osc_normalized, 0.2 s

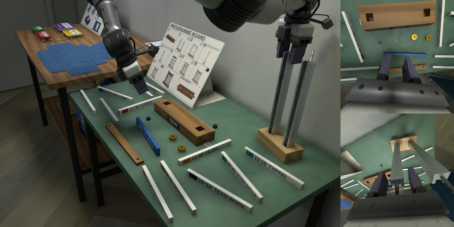R 676 -267 1040, 0 0 -100, -20 -98 0, 50. L 324 35 902, 39 -11 -92, -27 -96 0, 30. Camera -94 -813 1337, 46 73 -50, 85 -53 1

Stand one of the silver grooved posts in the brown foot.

[0.000, -0.001, 0.004, 0.000, 0.000, 0.000, 0.79, 0.000, 0.000, 0.000, 0.000, 0.000, 0.000, 0.37]
